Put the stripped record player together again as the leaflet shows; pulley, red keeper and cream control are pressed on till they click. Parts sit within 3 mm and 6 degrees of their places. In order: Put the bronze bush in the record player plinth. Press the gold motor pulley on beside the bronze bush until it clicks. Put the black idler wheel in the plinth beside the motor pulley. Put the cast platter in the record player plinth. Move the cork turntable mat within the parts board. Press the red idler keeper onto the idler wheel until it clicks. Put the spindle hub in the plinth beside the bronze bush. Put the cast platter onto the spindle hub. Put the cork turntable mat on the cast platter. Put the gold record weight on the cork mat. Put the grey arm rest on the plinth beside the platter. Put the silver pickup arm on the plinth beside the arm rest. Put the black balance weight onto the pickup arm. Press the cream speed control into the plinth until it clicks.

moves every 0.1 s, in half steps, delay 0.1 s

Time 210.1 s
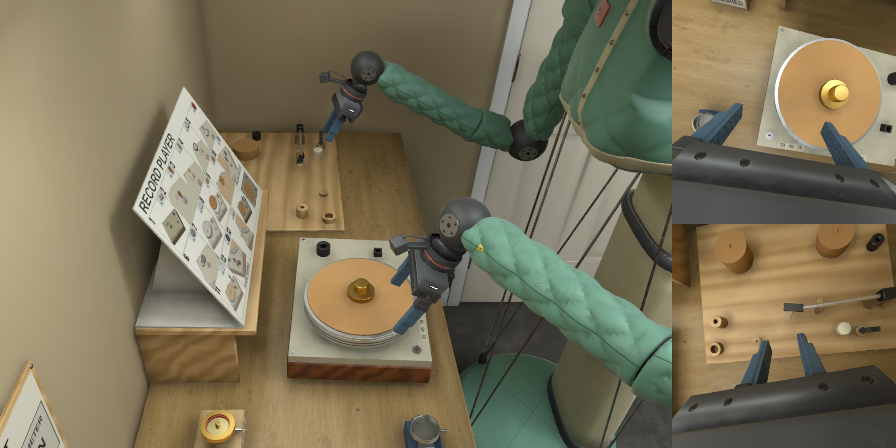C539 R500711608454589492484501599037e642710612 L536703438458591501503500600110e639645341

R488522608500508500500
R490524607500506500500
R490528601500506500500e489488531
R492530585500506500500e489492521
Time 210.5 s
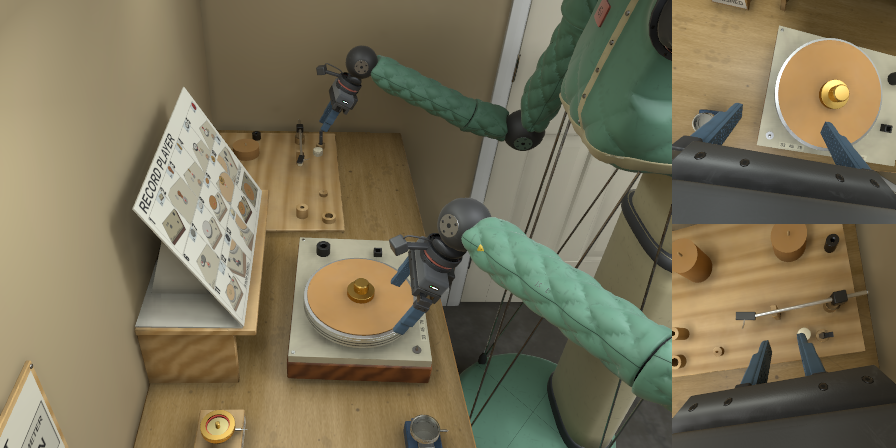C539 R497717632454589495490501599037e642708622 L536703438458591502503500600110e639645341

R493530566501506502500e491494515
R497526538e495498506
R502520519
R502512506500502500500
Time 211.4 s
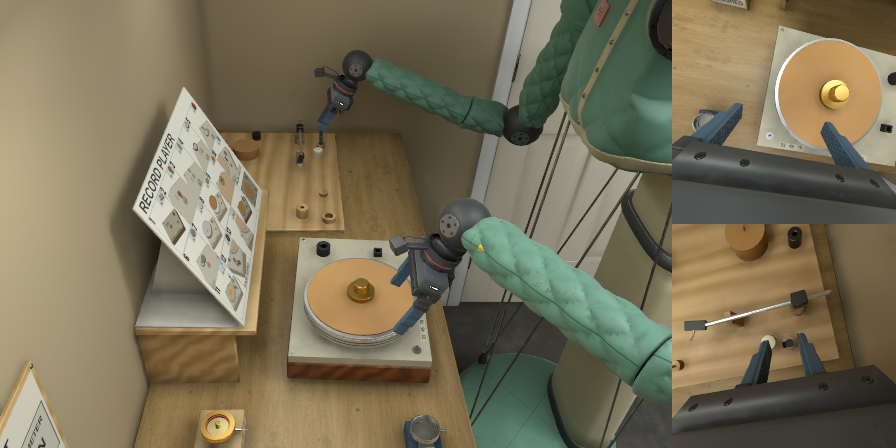C539 R495726647454589497494500600037e642707625 L536703438458591502503500600110e639645341

R498512504
R493526508
R495532506
R498528504
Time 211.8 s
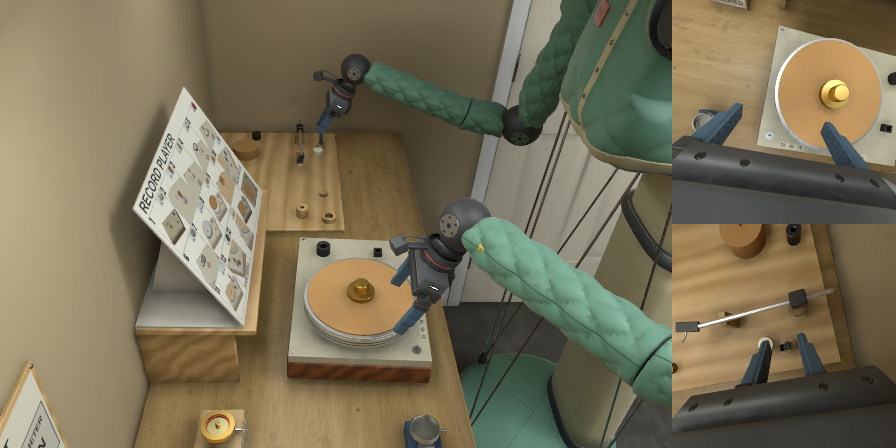C539 R494731648454589497494500600037e641707625 L536703438458591501503500600110e639645341

R502526503
R502526503
R503518500
R503510500
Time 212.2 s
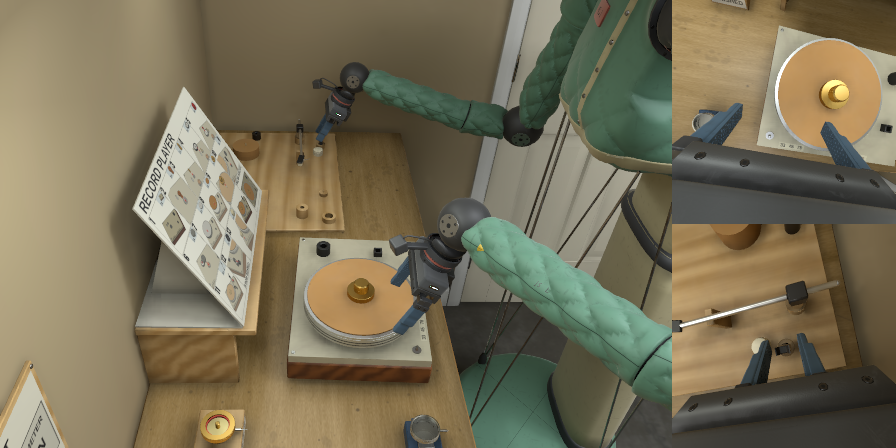C539 R494736648454589497494500600037e642707624 L536703438458591501503500600110e639645341

R501506502
hold
R501498502
R501498502500500500463
hold
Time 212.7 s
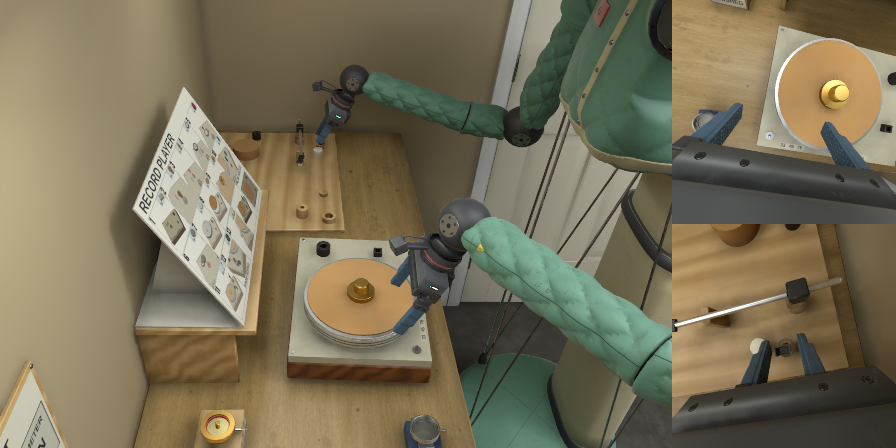C539 R494737648454589497494500600037e642707624 L536703438458591501503500600110e639645341

hold
hold
hold
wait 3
R504474502
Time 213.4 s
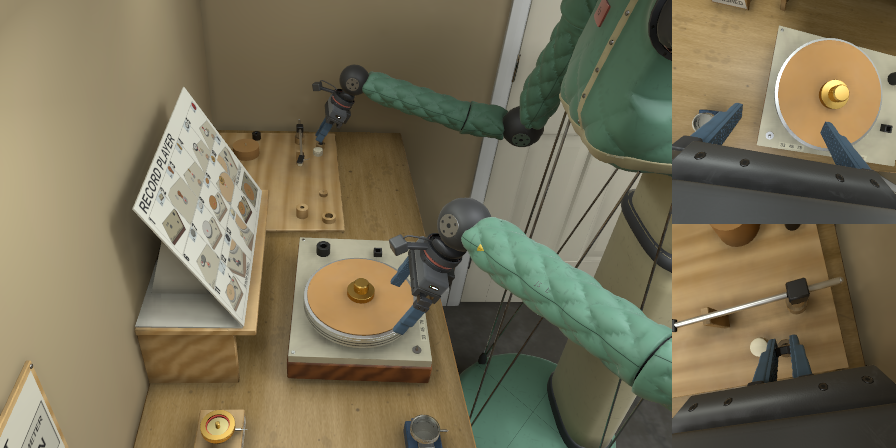C539 R494737648454589497494500600017e642707624 L536703438458591502503500600110e639645341

R505450496500502500500
R512448463
R519460427e506514462
R525472405e512518447
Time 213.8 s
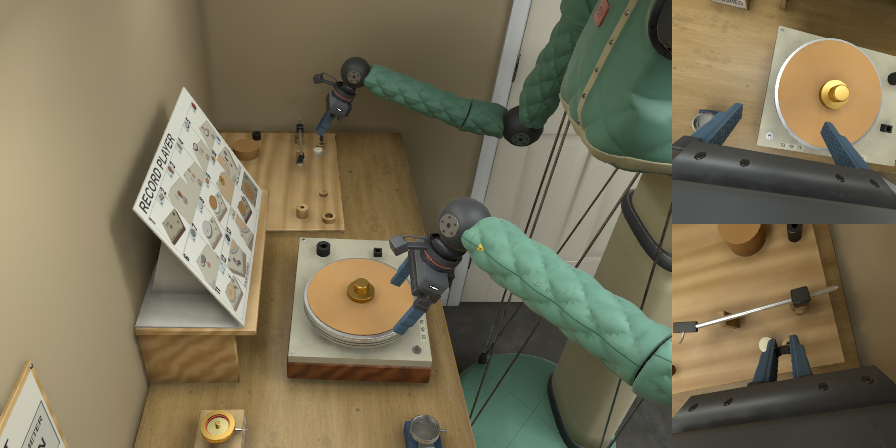C539 R496729642454589498495500600017e643708621 L536703438458591501503500600110e639645340

R528480399500502500500
R529484397
R525484399
R525486402
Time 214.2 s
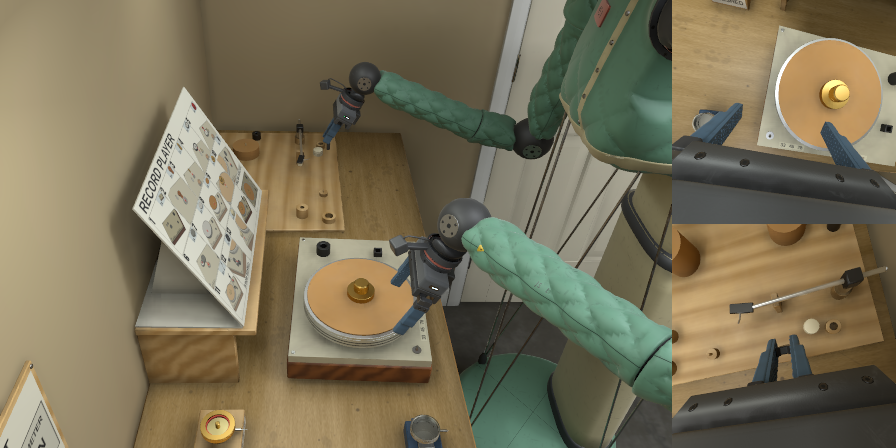C539 R501725622453589498496500600017e647711612 L536703438458591502503500600110e639645341

R527486398
R527486401500502500500e511510436
R527486398e512510430
R528486399
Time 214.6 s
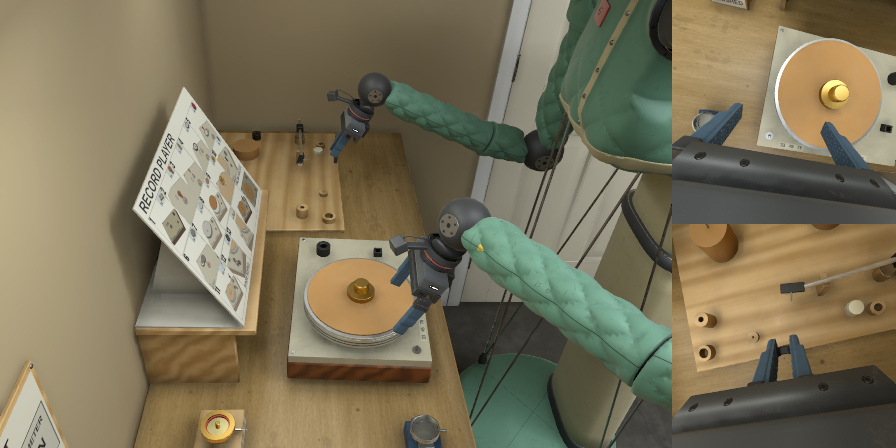C539 R506722600453589499497500600017e651713600 L536703438458591501503500600110e639645341

R528484399
R527484398498502501500
R527486398
R527486398
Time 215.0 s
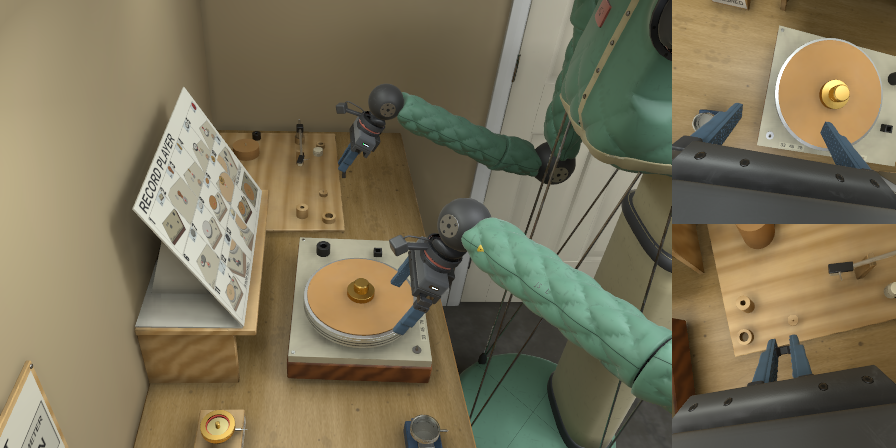C539 R512719577453588499498500600017e655715586 L536703438458591502503500600110e638646341

R527484401
R528484399499502498500
R527484398
R527484398
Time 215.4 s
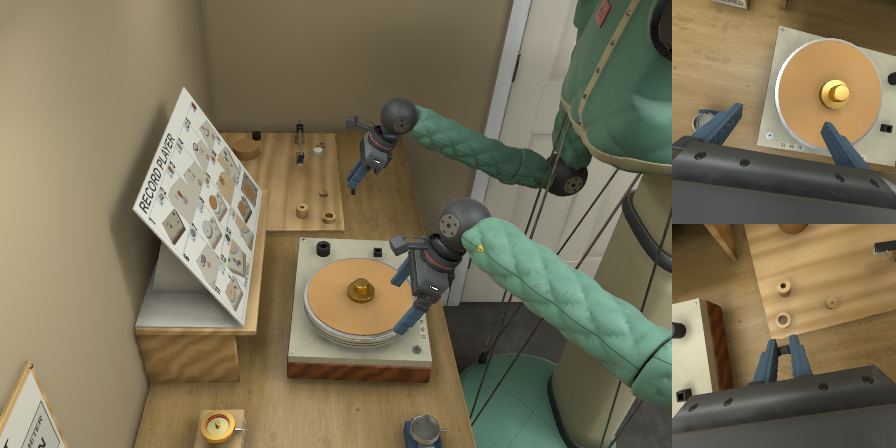C539 R517716554453589499499500600017e659714573 L536703438458591501503500600110e638646341

R527484401500500500500
R527484401e491500482
R528486399e485500491
R526488404498502501500e481500492
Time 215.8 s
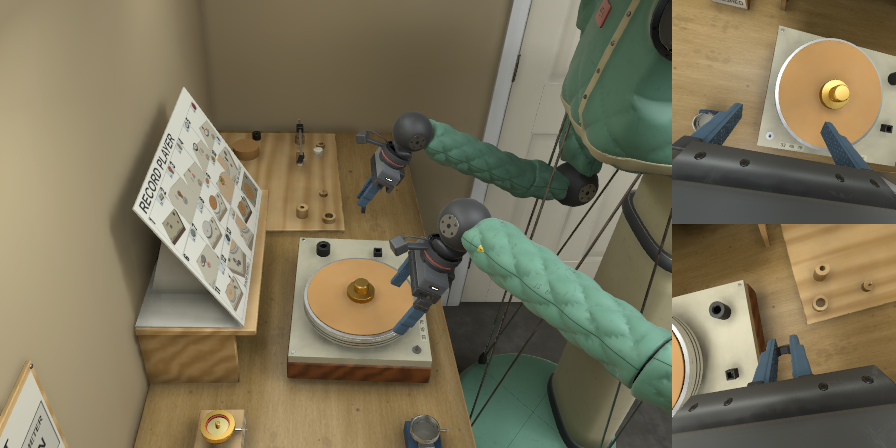C539 R523713530454589500499500600017e660714563 L536703438458591502503500600110e638646341

R526490404e475500491
R523500419e482498484
R518508432499500498500e483498488
R512514460e484500499
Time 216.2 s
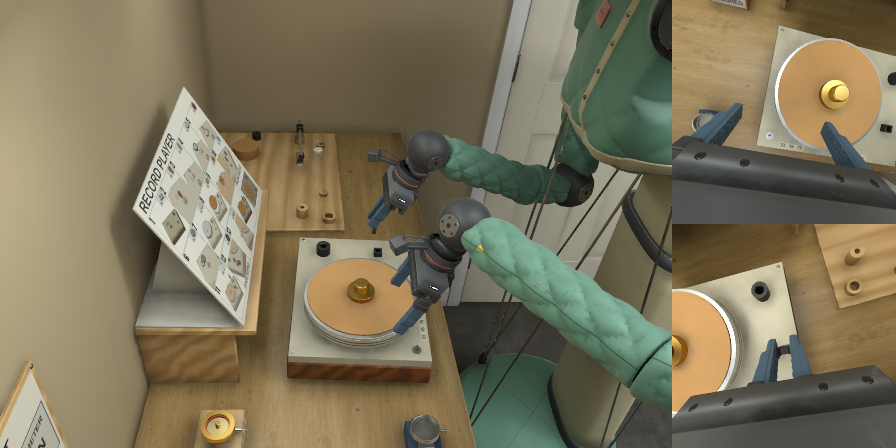C539 R529712508453588500501500600017e657713561 L536703438458591501503500600110e638646341

R506516485
R503510498
hold
hold
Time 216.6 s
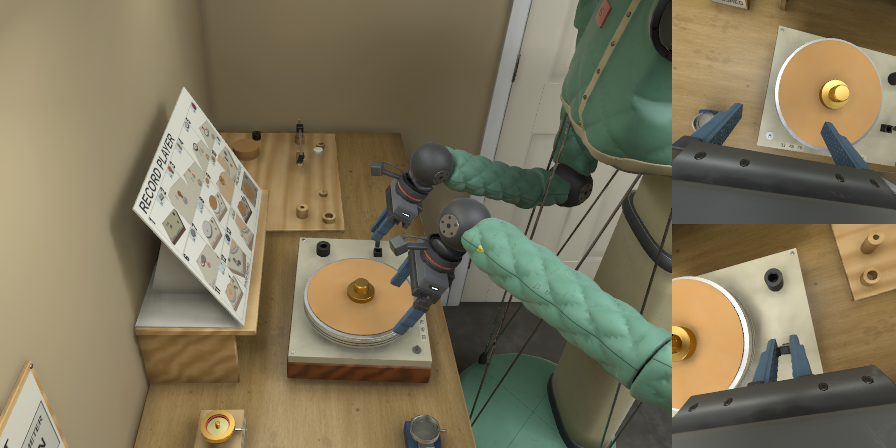C539 R529715504454589500501500600017e657714562 L536703438458591501503500600110e638646341

hold
hold
hold
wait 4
R504502502
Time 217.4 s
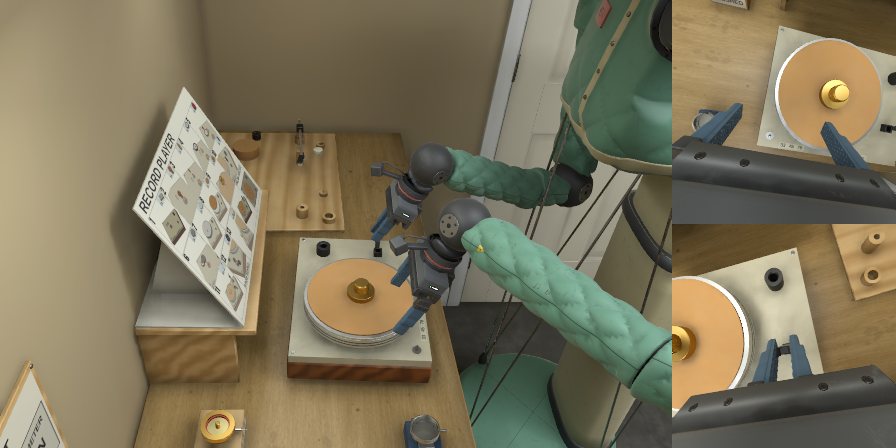C539 R529715504454589500501500600017e657714562 L536703438458591501503500600110e638646341

R505506504501500502500
R506508505
R505508504
R504506502
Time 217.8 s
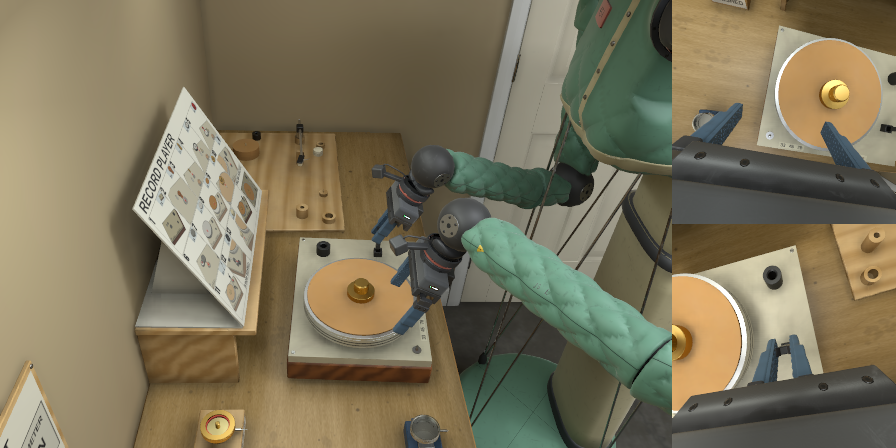C539 R530717504453588501501500600017e658714563 L536703438458591502503500600110e638646341

R501506502
R501508502
R501508502
R502508503
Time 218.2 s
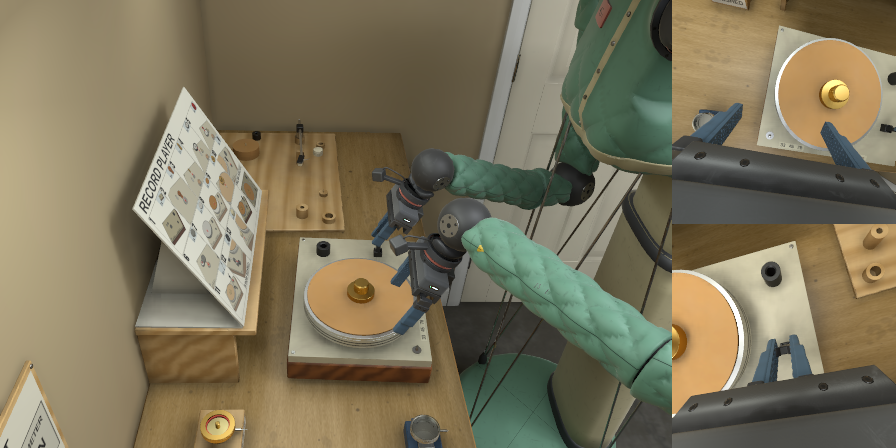C539 R530719504453588501501499600017e659714563 L536703438458591501503500600110e638646341

R502506503
R502506503500500500510
R501504502500500500509
hold
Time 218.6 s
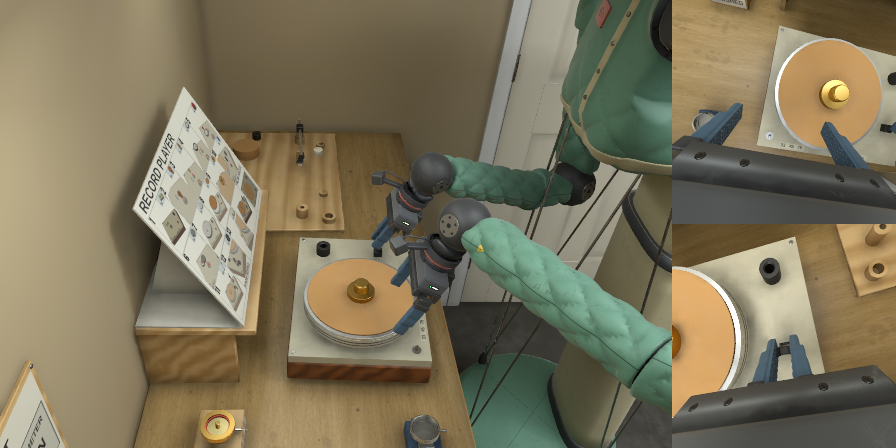C539 R530721504453588501501499600017e659714564 L536703438458591501503500600110e638646341

hold
hold
R504498502
hold
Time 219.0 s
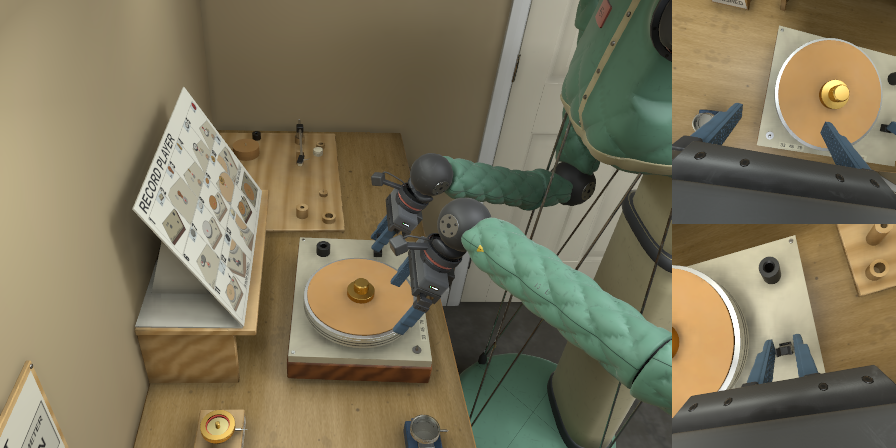C539 R530721504453588501501499600026e659714564 L536703438458591502503500600110e638646341

hold
hold
hold
R501474502 L499494493501510502500
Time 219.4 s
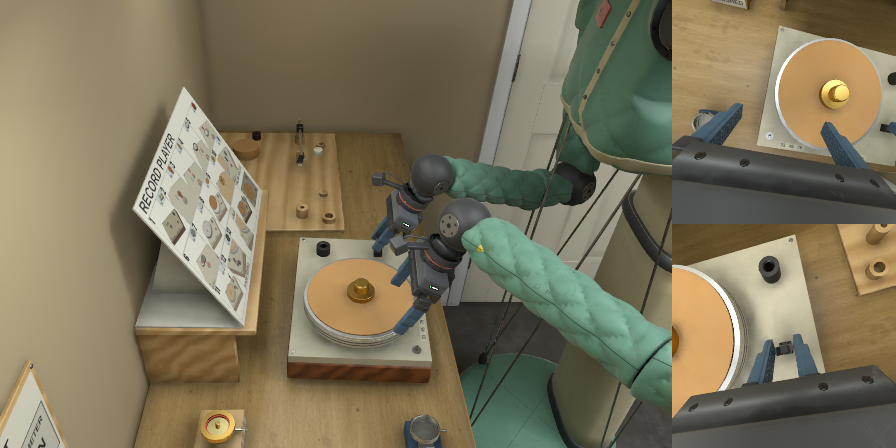C539 R530721504453588501501499600026e660714564 L536703438458591502503500600110e638646341

R501452504500502500500 L495490481500520503500
R499444511500510500500 L486486453501526504500
R494446528500520500500e467500490 L479480428502530503500
R481466560501524502500e464502513 L479478420502532503500
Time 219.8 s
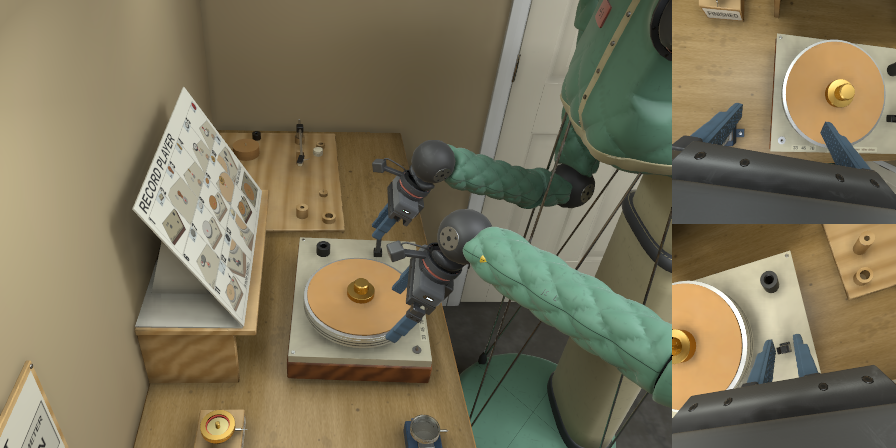C539 R530712506453588503506500600026e658713560 L533701430457590509519499598110e639635335

R467488594501526502506e473504521 L478478423501534504500
R464500609498526501500 L480478429501534504500
R463502612500526500500 L479476428501534504500
R464504609501526502500 L479476420501532504500
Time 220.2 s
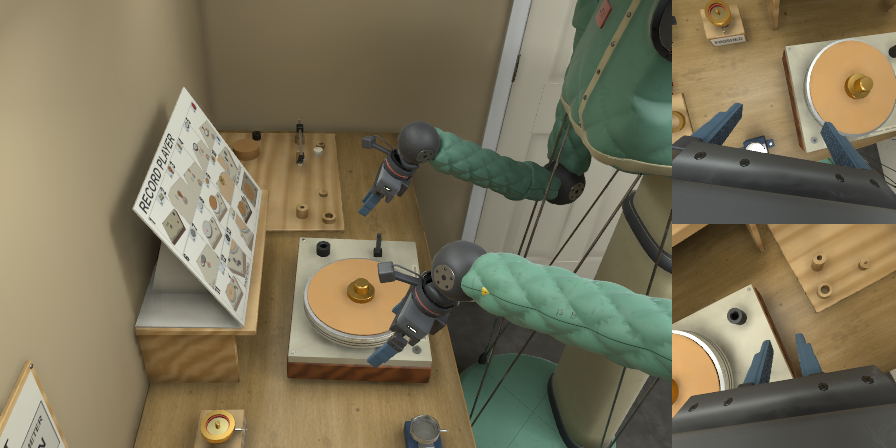C539 R523710526455588512525500597032e653714565 L528697413459589521543499590110e639606326

R466504605501528502500 L480478419501530504500
R467506607501528502500e471500515 L483482429501528504500
R467506607501528502500e468500517 L488486449502524503500
R465506605501528502500e464500513 L496490475501518502500
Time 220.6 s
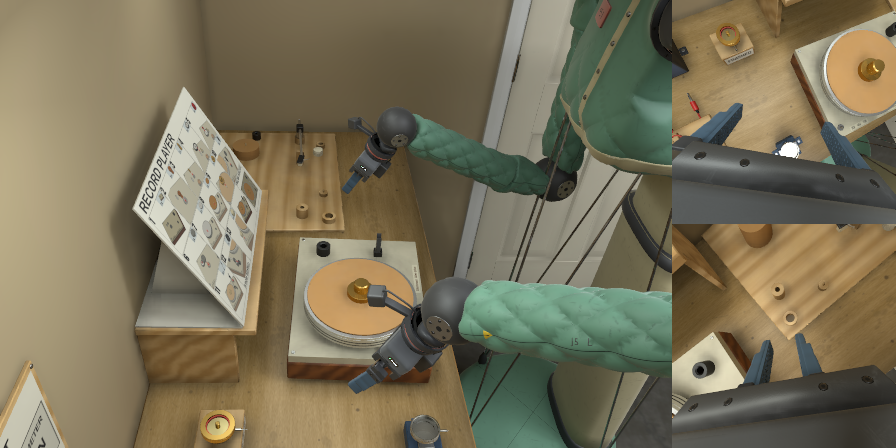C539 R513712552458588523547499588032e648714570 L523693396462587532564499577110e638582324

R464504607501528502504e460498511 L499492493500514503500
R467504607501528502500e459498512
R466504610501530502500e457496513
R467506607501528502500e454496513
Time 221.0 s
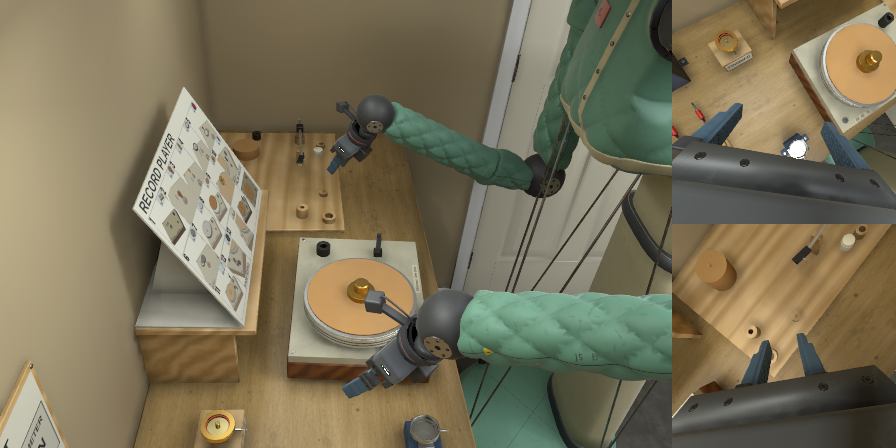C539 R506713572463587531563499578036e643714572 L523693394463587534568500573110e638580324

R467504607501528502500e450496514
R467504604501528502500e447494516
R467504604501528502500e445492517
R465504605501528502500e442490520
